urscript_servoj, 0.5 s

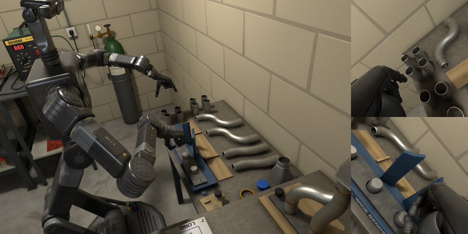R joints 39 44 -74 123 12 -72 61, 385 -117 100, 8 -5 -100, 95 30 6, 3, tips 18 33 106, 18 58 108, 7 44 68, -10 42 60, -21 41 54. L joints 54 64 -67 116 42 -65 57, 461 280 183, -1 1 -100, -100 -1 1, 72, tips 15 12 123, 16 -106 124, 6 -44 74, -10 -40 66, -21 -39 60. Torso joints 367. Base. Camera 181 -1060 876, 19 82 -53, 94 -31 -13
servoj([0.6856, 0.7752, -1.2920, 2.1449, 0.2114, -1.2517, 1.0570]) # right
rq_move(247) # right
set_thumb([0.018, 0.033, 0.106]) # right
set_index([0.018, 0.058, 0.108]) # right
set_middle([0.007, 0.044, 0.068]) # right
set_ring([-0.010, 0.042, 0.060]) # right
set_little([-0.021, 0.041, 0.054]) # right
servoj([0.9420, 1.1112, -1.1717, 2.0161, 0.7280, -1.1409, 0.9908]) # left
rq_move(64) # left
set_thumb([0.015, 0.012, 0.123]) # left
set_index([0.016, -0.106, 0.124]) # left
set_middle([0.006, -0.044, 0.074]) # left
set_ring([-0.010, -0.040, 0.066]) # left
set_little([-0.021, -0.039, 0.060]) # left
set_torso([0.367])
set_base([0.000, 0.000, 0.0000])

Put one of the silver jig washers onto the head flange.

servoj([0.7781, 0.4304, -1.3523, 1.9544, 0.2795, -1.3023, 0.9474]) # right
rq_move(254) # right
set_thumb([0.018, 0.036, 0.105]) # right
set_index([0.019, 0.056, 0.107]) # right
servoj([0.9406, 1.1111, -1.1722, 2.0150, 0.7272, -1.1387, 0.9910]) # left
set_thumb([0.015, 0.013, 0.124]) # left
set_index([0.015, -0.106, 0.124]) # left
set_ring([-0.010, -0.041, 0.066]) # left
set_base([0.000, 0.000, 0.0002])
